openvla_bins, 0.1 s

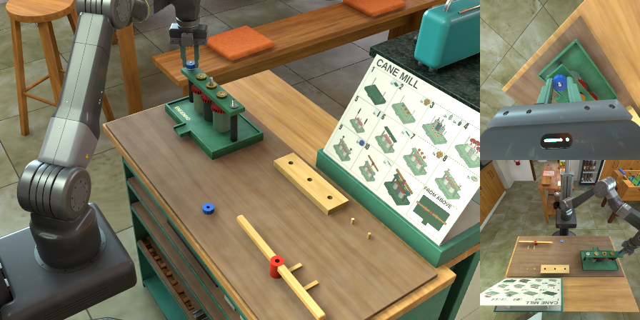R -153 -301 1711, 0 78 63, 100 5 -5, 27. Base. Camera 1019, 1 -78 -63

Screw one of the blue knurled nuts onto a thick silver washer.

128 128 128 128 128 128 86 128 128 128
